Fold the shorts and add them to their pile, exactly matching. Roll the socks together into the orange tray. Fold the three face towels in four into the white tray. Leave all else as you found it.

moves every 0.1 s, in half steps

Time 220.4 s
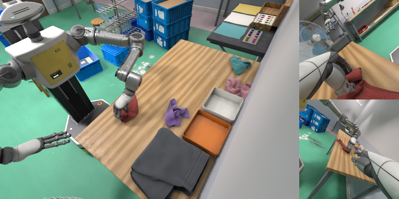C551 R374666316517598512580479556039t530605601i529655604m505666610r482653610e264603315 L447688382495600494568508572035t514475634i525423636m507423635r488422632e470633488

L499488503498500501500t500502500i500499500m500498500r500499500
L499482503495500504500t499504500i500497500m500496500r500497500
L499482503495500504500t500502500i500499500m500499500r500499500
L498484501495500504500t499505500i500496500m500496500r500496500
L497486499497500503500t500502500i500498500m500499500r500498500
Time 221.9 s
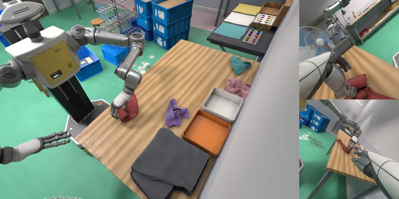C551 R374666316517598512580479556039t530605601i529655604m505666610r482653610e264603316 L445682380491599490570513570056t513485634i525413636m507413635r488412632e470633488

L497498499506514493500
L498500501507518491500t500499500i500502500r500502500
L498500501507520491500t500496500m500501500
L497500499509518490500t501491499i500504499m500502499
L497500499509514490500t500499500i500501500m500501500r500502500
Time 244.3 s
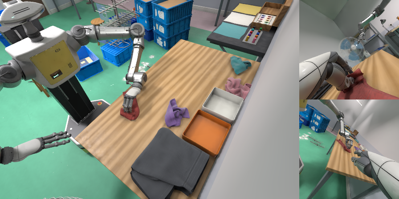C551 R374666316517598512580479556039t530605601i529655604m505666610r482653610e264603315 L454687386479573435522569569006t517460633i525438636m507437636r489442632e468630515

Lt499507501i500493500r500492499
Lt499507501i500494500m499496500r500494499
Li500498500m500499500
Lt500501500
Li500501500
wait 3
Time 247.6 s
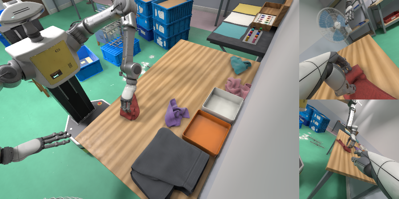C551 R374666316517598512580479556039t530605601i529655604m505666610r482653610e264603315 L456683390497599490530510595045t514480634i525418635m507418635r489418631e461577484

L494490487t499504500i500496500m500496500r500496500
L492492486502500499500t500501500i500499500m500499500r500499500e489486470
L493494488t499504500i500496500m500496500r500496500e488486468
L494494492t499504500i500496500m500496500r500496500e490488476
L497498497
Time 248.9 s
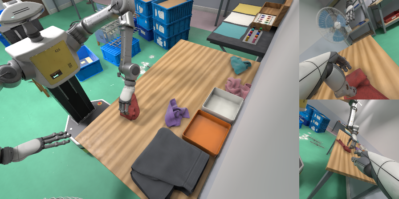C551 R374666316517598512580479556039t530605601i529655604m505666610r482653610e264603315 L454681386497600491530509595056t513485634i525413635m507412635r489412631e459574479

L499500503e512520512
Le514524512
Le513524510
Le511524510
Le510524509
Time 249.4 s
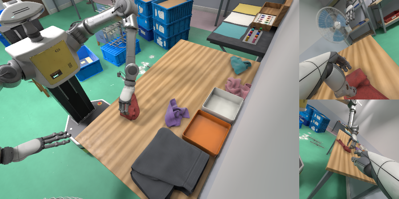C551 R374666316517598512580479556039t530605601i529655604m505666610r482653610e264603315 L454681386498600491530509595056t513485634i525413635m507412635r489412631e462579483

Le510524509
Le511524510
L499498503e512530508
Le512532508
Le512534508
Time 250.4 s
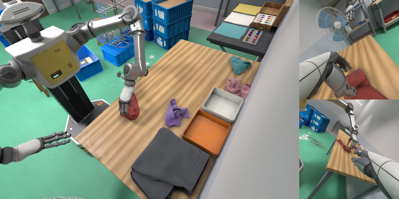C551 R374666316517598512580479556039t530605601i529655604m505666610r482653610e264603316 L454681386497600491530509595056t513486634i525413635m507412635r489412631e468594490

L498498501e513562516
Le512564519
L499500503e508548514
Le504528505
L499498503
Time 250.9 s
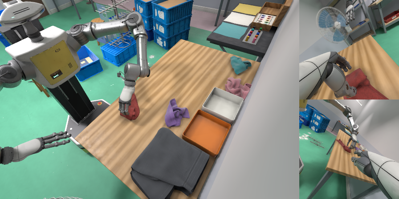C551 R374666316517598512580479556039t530605601i529655604m505666610r482653610e264603316 L454681386497600491530509595057t513486634i525413635m507412635r489412631e470605494

hold
hold
L493500490506504498500i500501500m500501500
L490502476509510496500t500499500r500501500
L487504469513512494500
L485506471515512494500
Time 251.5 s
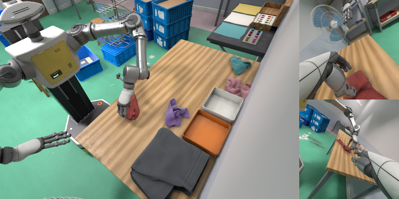C551 R374666316517598512580479556039t530605601i529655604m505666610r482653610e264603315 L453682382499600497535503594055t513485634i525413635m507413635r489413631e470604487

L489506481515508494500
L494510492513502494500t500499500r500501500
L499512498511500495500i500501500m500501500
L498514501511500495500
L497512499511500495500
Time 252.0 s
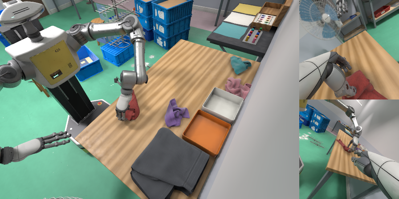C551 R374666316517598512580479556039t530605601i529655604m505666610r482653610e264603316 L452685380503600509538490592054t513484634i525414635m507414635r489414631e468601476

L497512499508500494500r500501500
L497512499507500495500t500499500i500501500m500501500
L498510501507500497500i500502500m500502500r500501500
L500508500507500497500t500495500i500503500r500504500
L498508501507500497500t500499500i500501500r500501500
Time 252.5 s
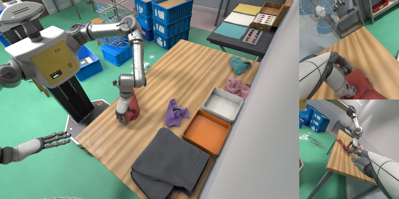C551 R374666316517598512580479556039t530605601i529655604m505666610r482653610e264603316 L452688379507598517538482591050t513483634i525416636m507416635r489415631e466600471

L498506501506500498500t500497500i500502500m500502500r500503500
L499504503506500498500i500502500
L499502503506500498500t500497500m500501500r500504500
L499500503506500498500t501492499i499505500m500502500r500505500
L500498504506500498500t501497500i500503500m500503500r500502500
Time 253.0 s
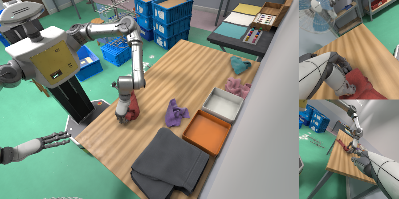C551 R374666316517598512580479556039t530605601i529655604m505666610r482653610e264603316 L451690379509597522537476590043t514479634i525419636m507418635r489420631e465599467

L501498506505500496500t500496500i500503500m500502500r500503500
L501500506505500496500t501490498i500506499m500504499r500504500
L501500508506500498500t501483496i499510498m500506499r500505500
L501500508506500498500t501484496i499509498m500506499r500504500
L503498507506500498500t500489497i500506498m500505499r500503500
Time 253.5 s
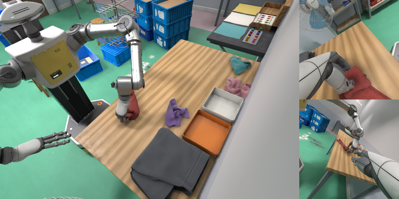C551 R374666316517598512580479556039t530605601i529655604m505666610r482653610e264603316 L452690381511596527537470588018t517463631i524430634m507425634r489426631e464597465

L503498507507500497500t499493499i500504500m500504500r500504500
L501498506507500497500t499495499i500504500m500504500
L501500506509500496500t499496499i500504500r500503500
L501500506509500496500t499495499i500505499m500504499r500504500
L501500506511500495500t499495499
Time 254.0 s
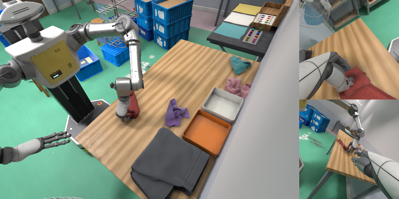C551 R374666316517598512580479556039t530605601i529655604m505666610r482653610e264603316 L453690382514593534536463586009t518458631i524435634m507430634r489431631e462595461

L500500504513500494500t499494499i499504499m500503500r500503500
L500500504513500494500t500494498i499505499m500503500r500503500
L500500504511500495500t500493498
L502498506509500496500t500493498i500506499m500503499r500503500
L502498506509500496500t500492498
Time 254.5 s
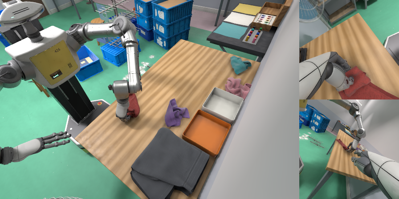C551 R374666316517598512580479556039t530605601i529655604m505666610r482653610e264603316 L453690383518588544534453581006t518457632i524436634m507433634r489435632e459593456

L500500504507500497500t500492497i499506498m500504499
L500500504505500496500t500491497i499507498r500502500
L501500506503500497500t500491497
L500500504504500498500t500491497
Lt500491497m500504499
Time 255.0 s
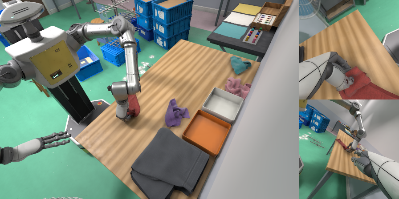C551 R374666316517598512580479556039t530605601i529655604m505666610r482653610e264603316 L453690384520585548533448579006t517457632i524436634m507434634r489437632e458592453

L499498503t500490497i499507498r500501500
Lt500490497
Lt500490497r500502500
Lt500489496i499508497
Lt500489496m499504499
Lt500489496
Lt500489496
Lt500489496
Lt500489496
Lt500489496
Lt500489496
L500498504496498502500t500489496
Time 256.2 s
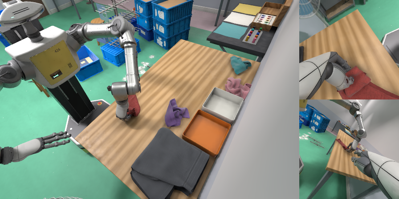C551 R374666316517598512580479556039t530605601i529655604m505666610r482653610e264603316 L453690384520585548533448579005t517457633i524436635m506435635r489439632e458592453

L501494506489498505500t500489496
L503488507481496506500t500489496
L504484509477494508500t500489496
L502484510474492509500t500489496
L502484510471492513500t500489496
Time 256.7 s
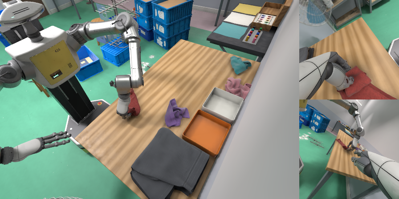C551 R374666316517598512580479556039t530605601i529655604m505666610r482653610e264603316 L454687384512594532531465589005t517457633i524436635m506435635r489439632e462592464

L505486511471492513500t500489496
L505486511470490511500t500489496
L503488512471490508500t500489496
L503490512473492507500t500489496
L504494514475492508500t500489496
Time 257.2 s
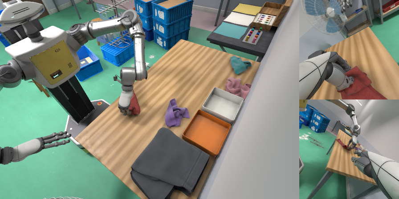C551 R374666316517598512580479556039t530605601i529655604m505666610r482653610e264603316 L454685386503600508526491596005t517457632i524436635m506435635r489439632e468596481

L504492514475490507500t500489496
L503494516473490507500t500489496
L501494517473490507500t500489496
L503496516474490505500t500489496
L502496514474490505500t500489496
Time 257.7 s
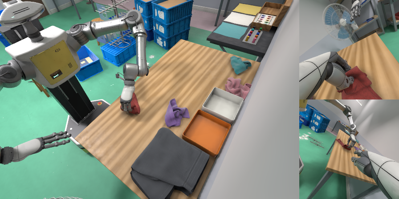C551 R374666316517598512580479556039t530605601i529655604m505666610r482653610e264603315 L455684388498599487518513598005t517457632i524436635m506435635r489439632e470602497

L500498515474492505500t500489496
L501500517474492505500t500489496
L501500517474490505500t500489496
L501500517474490505500t500490496
L501502517473492503500t500490496
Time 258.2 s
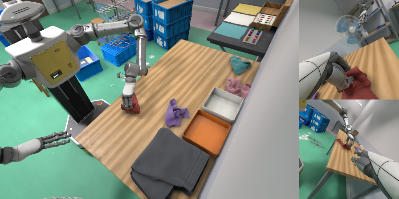C551 R374666316517598512580479556039t530605601i529655604m505666610r482653610e264603315 L455683391497593462508538592005t518457632i524436635m506435635r489439632e470615511

L499504518470492502500t500490496
L499506518470490502500t500490496
L497506519470490502500t500490496
L498506516472492501500t500490496
L497506514474492500500t500490496
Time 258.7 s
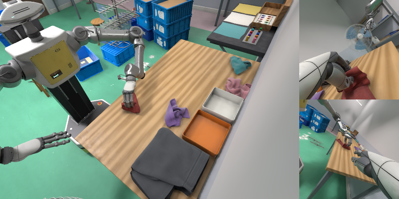C551 R374666316517598512580479556039t530605601i529655604m505666610r482653610e264603315 L456684394500581441501559581004t518457632i524436635m506435635r489439632e463642527

L498504512477494501500t500490496
L498504510480494500500t500490497
L500504509487496499500t500490497
Lt500490497
Lt500490496
